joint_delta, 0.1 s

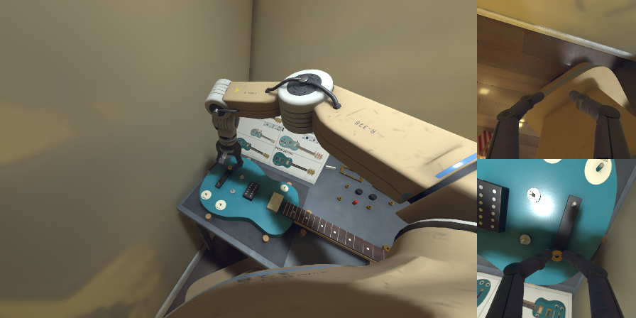R joints 92 -2 -112 47 -74 15 87, 484 -132 833, 0 -1 -100, 58 81 0, 13, tips 0 -14 146, 0 15 146. L joints 17 28 -121 53 1 -22 -96, 50 331 430, 0 0 -100, 84 -54 0, 40, tips 0 28 146, 0 -28 147. Torso joints 476. Base. Head -20 49. Camera 95 -26 1342, 62 -23 -75, -34 -94 0

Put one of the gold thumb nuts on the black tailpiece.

R494501512494496491752487t500520491i500471484 L499498500496500502500501t500500500i500500500 B500500500
